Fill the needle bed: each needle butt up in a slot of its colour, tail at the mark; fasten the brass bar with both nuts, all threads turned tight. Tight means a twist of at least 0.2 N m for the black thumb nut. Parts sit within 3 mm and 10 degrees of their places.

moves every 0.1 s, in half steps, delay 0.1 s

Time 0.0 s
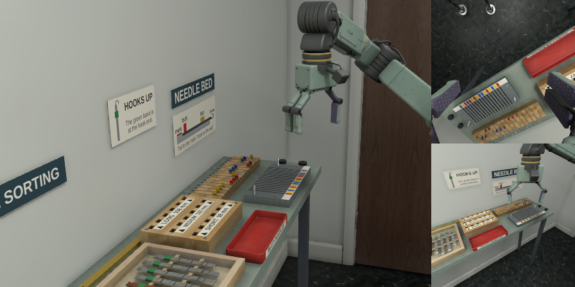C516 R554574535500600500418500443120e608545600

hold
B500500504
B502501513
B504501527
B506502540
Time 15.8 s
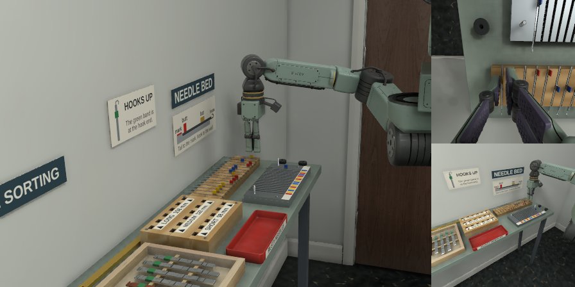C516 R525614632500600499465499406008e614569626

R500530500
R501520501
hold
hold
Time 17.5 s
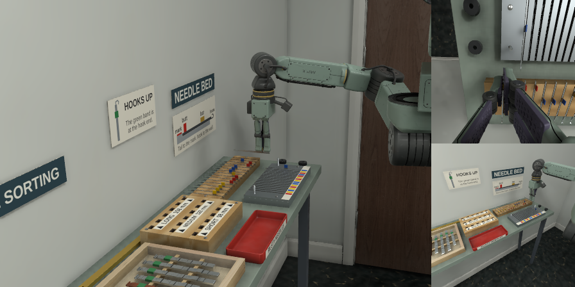C516 R536610621499600501466500406001e625567625

R570502426e562494486
R567502429
R553508443
R534520464
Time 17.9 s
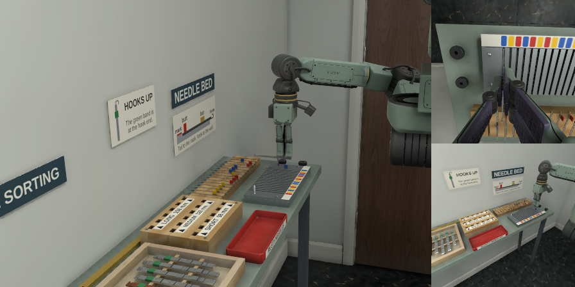C516 R549610606499600501466500406001e637566622

R517528483
R506526494
R501518499
hold
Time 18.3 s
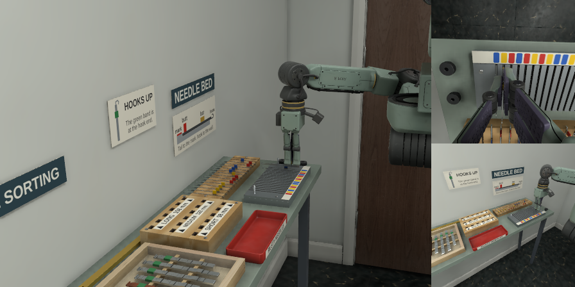C516 R551616604500600500466500406001e639569622

hold
hold
R500506500
R499514499
R499518499
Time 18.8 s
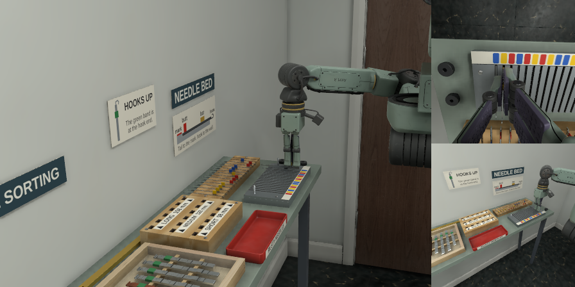C516 R551616604500600500466500406001e639569622

R500516500
hold
hold
hold
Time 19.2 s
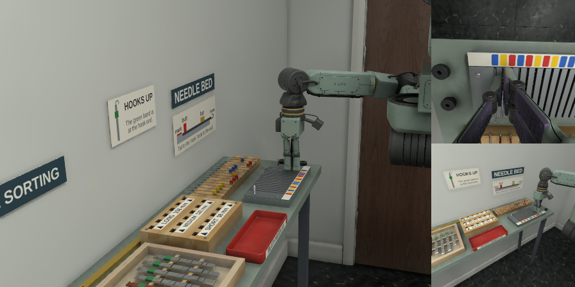C516 R551619604500600500466500406001e639571622

R500500500500500500510
R500500500500500500503
R500490500
R497470500
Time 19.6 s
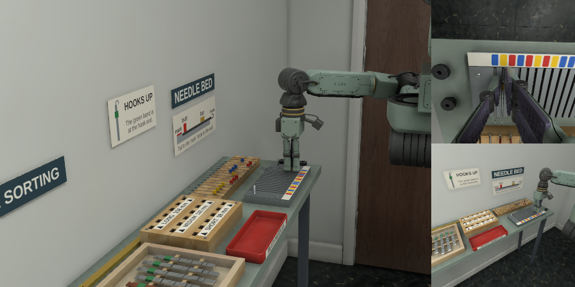C516 R551619604500600499466499406008e639570622

R482464507
R455476519
R426490530
R408498537
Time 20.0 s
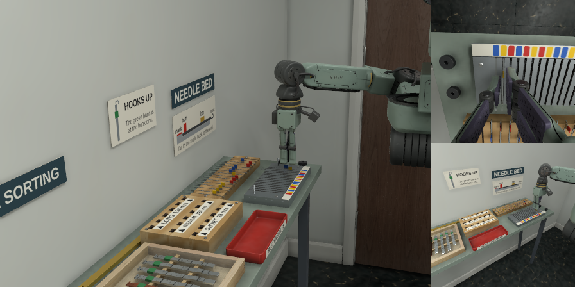C516 R545613607500600499465499406008e630567624

R406500539
R411500537
R432506528
R462514515
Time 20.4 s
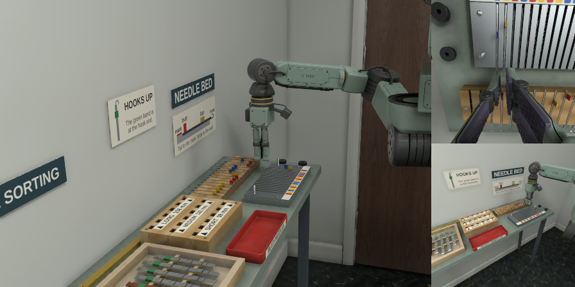C516 R526613614500600499465499406008e613567625

R486522506
R497524503501502501500
R500520500
R500510500
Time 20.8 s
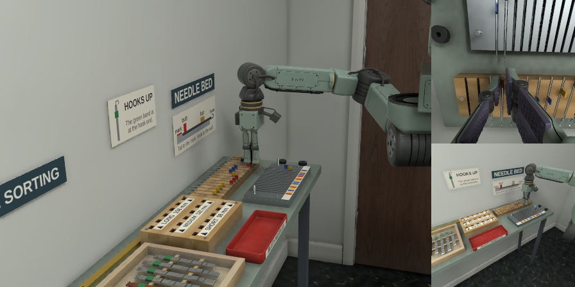C516 R523617616500600499465500406008e612569626

hold
hold
R500500500500500500492
hold
hold
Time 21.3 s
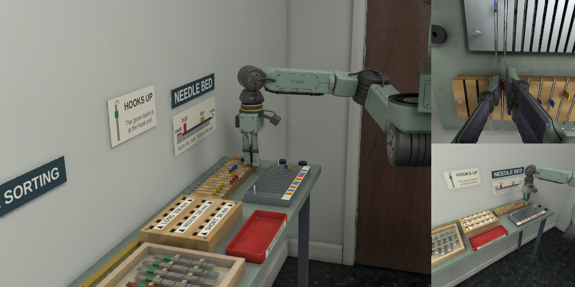C516 R523618616500600500465500406005e612569626

hold
hold
hold
R500496500
